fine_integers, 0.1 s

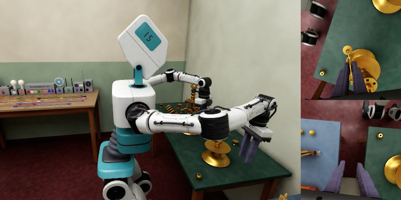R 507 -351 249, -10 0 -100, 6 100 0, 32. L 481 4 239, 3 -7 -100, 86 52 -1, 9. Base. Camera -36 -894 741, 18 92 -34, 98 -19 2
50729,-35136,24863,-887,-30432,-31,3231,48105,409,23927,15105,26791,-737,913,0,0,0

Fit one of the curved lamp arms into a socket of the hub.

50715,-35106,24854,-854,-30435,-33,3231,48914,-1752,23500,15242,26635,-660,0,6,-2,-1
